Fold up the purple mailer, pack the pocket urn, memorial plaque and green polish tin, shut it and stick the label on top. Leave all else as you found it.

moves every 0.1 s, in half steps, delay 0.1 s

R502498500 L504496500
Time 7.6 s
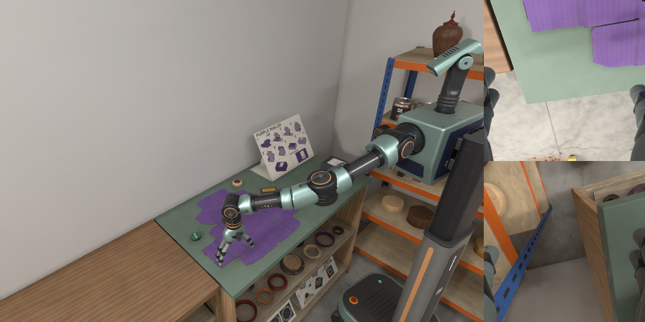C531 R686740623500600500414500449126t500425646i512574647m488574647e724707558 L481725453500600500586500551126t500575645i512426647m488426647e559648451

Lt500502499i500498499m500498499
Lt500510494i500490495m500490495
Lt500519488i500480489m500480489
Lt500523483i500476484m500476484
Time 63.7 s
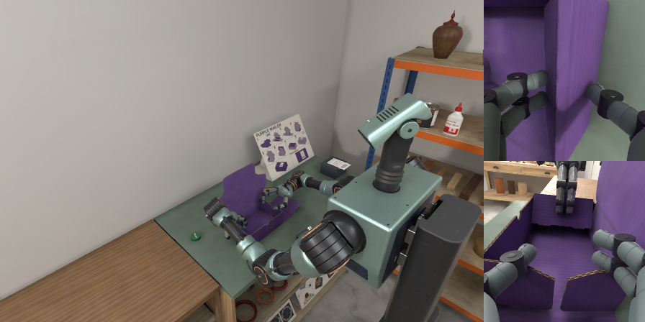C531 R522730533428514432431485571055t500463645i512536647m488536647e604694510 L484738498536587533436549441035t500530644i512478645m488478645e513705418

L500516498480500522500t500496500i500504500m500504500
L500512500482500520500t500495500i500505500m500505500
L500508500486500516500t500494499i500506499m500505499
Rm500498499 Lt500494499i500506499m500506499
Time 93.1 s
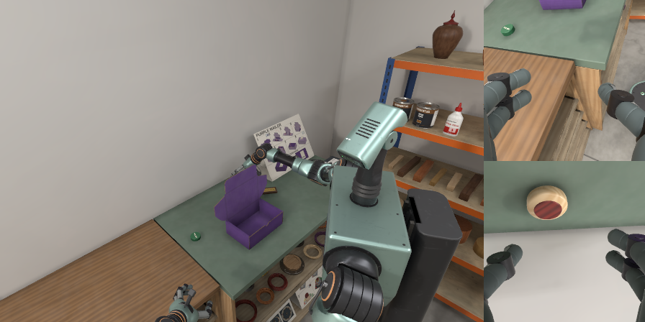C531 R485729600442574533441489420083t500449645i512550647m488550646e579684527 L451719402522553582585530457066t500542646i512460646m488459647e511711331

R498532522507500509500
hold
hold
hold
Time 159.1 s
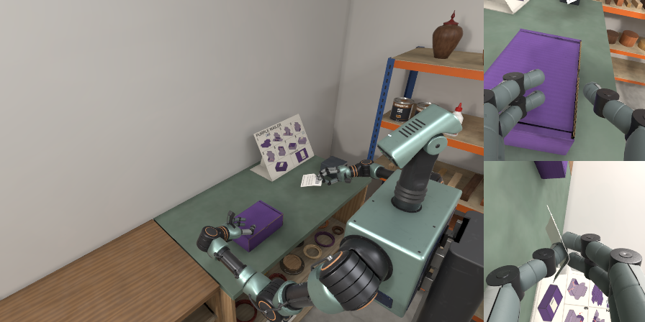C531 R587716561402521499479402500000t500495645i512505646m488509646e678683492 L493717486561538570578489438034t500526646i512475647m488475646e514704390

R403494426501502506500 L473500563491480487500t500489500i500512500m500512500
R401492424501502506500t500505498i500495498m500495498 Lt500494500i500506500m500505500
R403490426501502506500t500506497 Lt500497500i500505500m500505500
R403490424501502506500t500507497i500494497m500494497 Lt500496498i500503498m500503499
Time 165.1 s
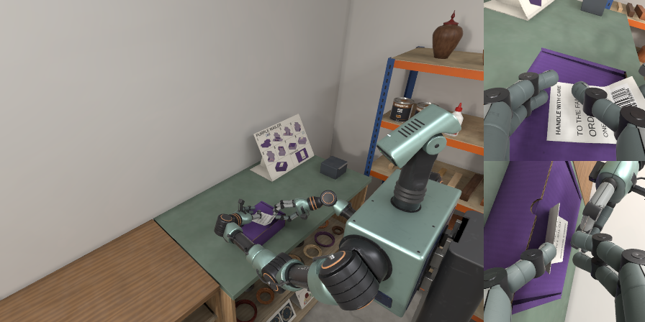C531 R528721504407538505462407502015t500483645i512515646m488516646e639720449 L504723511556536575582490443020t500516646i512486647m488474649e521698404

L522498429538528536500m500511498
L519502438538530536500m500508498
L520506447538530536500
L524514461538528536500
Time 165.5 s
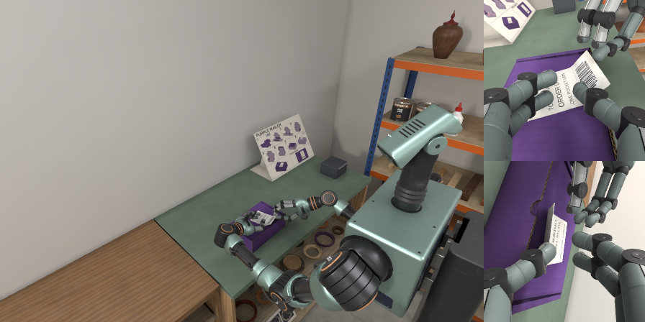C531 R528721503407538505463407502015t500483645i512515646m488516646e639720449 L508722496562531572566529431016t500517646i512485647m488482647e525706395

L530518481538528536500
L527518493532524531500
L516508498516514516500
L504502498
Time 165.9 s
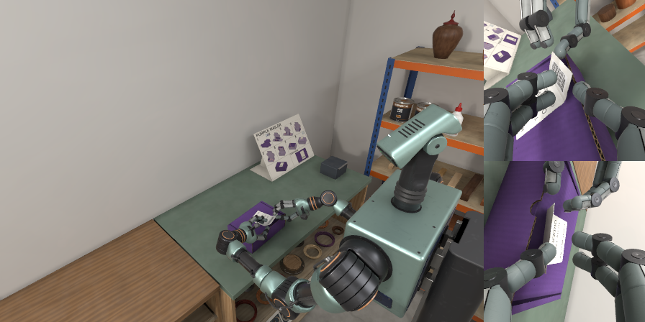C531 R528721503407538505462407502015t500483645i512515646m488516646e639720449 L513726491568529567541561432016t500517646i512485647m488484647e527709392

hold
hold
R498494500 L502498504500498498500
R496490500 L505498510498498496500
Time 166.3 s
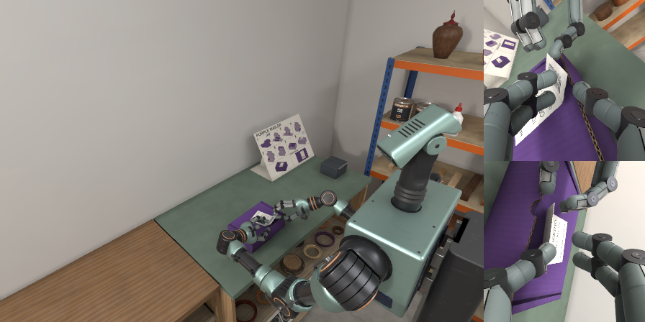C531 R528721503407538505462407502015t500483645i512515646m488516646e639720449 L514726491569530566538563432016t500517646i512485647m488484647e527708393

R496488500 L508498515496498496500
R498490500 L510498517493498495500
L512498519493498493500
L510498519493498495500
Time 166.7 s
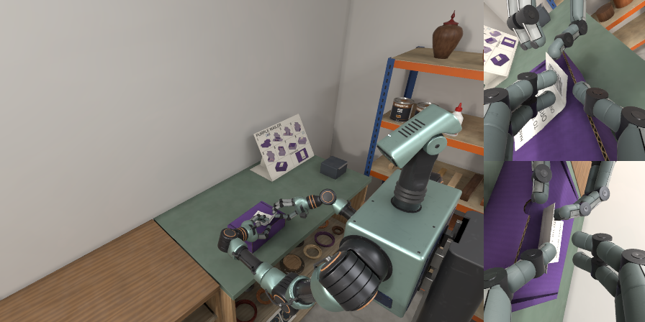C531 R527719504407538505462407502015t500483645i512515646m488516646e638720450 L515726494569529567542559431016t500517646i512485647m488484647e527707395

L508498517496498496500
L505500511496498496500
hold
L502498500
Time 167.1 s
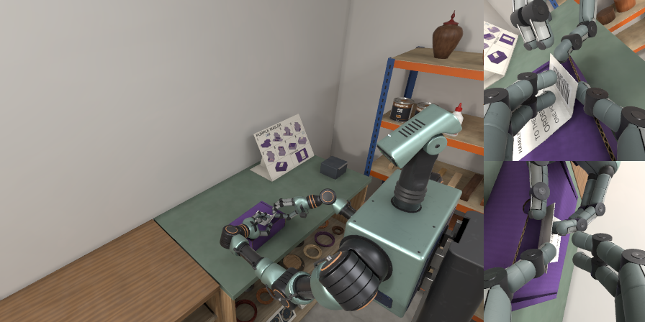C531 R527719504407538505462407502015t500483645i512515646m488516646e638720450 L517727498569530566545555429016t500517646i512485647m488484647e527705398

hold
hold
Lt500495500i500505500m500504500
Lt500494500i500506500m500505500
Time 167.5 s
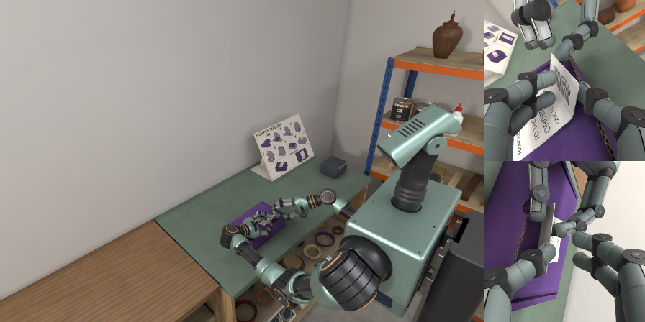C531 R527719504407538505462407502015t500483645i512515646m488516646e638720450 L517727499569530566545554429016t500517646i512485647m488484647e527705398

Lt500494500i500506500m500505500
Lt500494500i500506500m500505500
Lt500494500i500506500m500505500
Lt500495500m500505500
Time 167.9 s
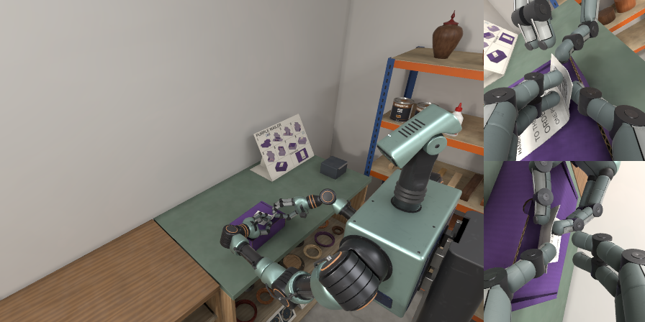C531 R527719504407538505462407502015t500483645i512515646m488516646e638720450 L517727499569530566545555429003t500510646i512491647m488489647e527705398

Li500503499m500505500
Lt500496498i500504498m500502499
Lt500493496i500506497m500504497
Lt500490494i500508496m500506496
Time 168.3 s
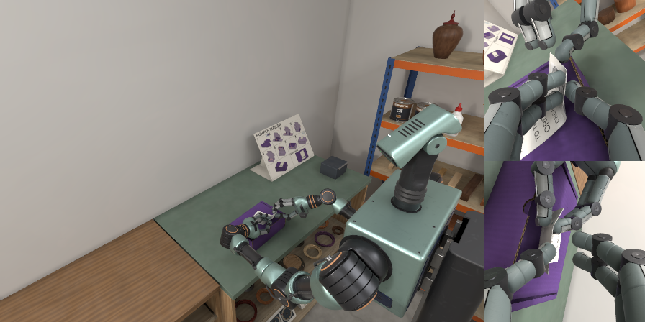C531 R527719504407538505462407502015t500483645i512515646m488516646e638720450 L517727499569530566545555429000t500508647i512493648m488492647e527705398

Lt500491495
R502498502496502498500t500504500i500496500m500496500 Lt500491496
R518494516477508492500t500505500
R534492533456514487500t500505500i500495500m500495500 Lm500506498
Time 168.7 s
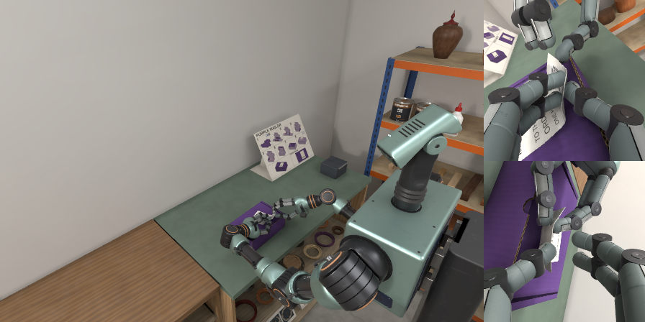C531 R527719504408538505462408503014t500484645i512515646m488515646e638720450 L517727499569530566545555429000t500507645i512494647m488492646e527705398

R532490539440518480500t500502499i500498499m500498499
R520490536429520478500t500506498i500495499m500496499
R505490532425522476500t500501500i500499500m500499500
R497496528425524476500t500503499i500498499m500498499
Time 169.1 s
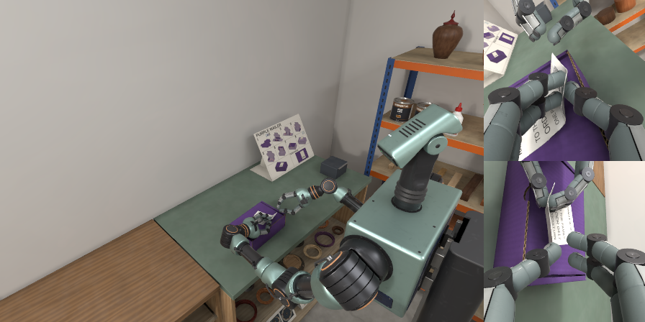C531 R533718512414550498454423544004t500489645i512510646m488511646e641716466 L517727499569530566545555429000t500507645i512494647m488492646e527705398

R486502524427524476500t500498501i500501501m500501501
R476506521427522476500
R472508519427522478500m500501501
R472510519427522478500
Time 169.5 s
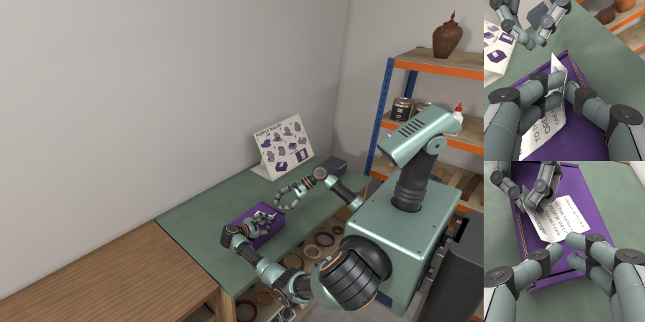C531 R530719517422559480455469584003t500490645i512510646m488510646e631712478 L517727499569530566545555429000t500507645i512494647m488492646e527705398

R472514519427522476500
R474518519431522477500
R483532512454516485500
R492542505479508492500 L502496496
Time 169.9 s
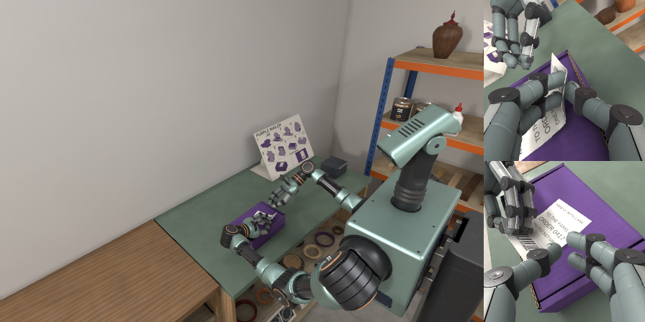C531 R524722522427556461469524592004t500489645i512510647m488511647e618705485 L517727499569530566545555429000t500507645i512494647m488492646e527705398

R500528500 L502492496
R504512498 L500488498
R504512496 L498484500
Rm500503501 L498480500
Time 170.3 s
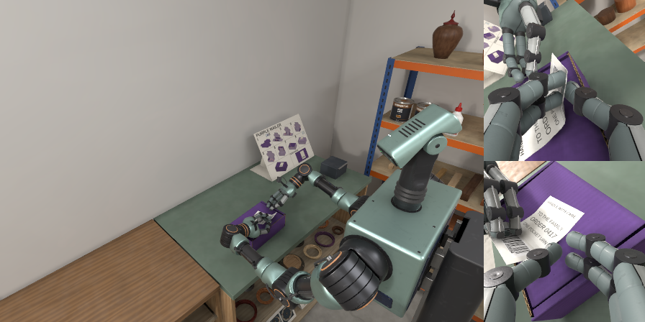C531 R523726523427554458473533590003t500489645i512510647m488508646e616704486 L517726499569530566545555429000t500506645i512494647m488492646e527705398

Rm500504502 L496478500
Rm500505502 L492478503
Rm500506503 L490480505
Rm500507503 L490482505
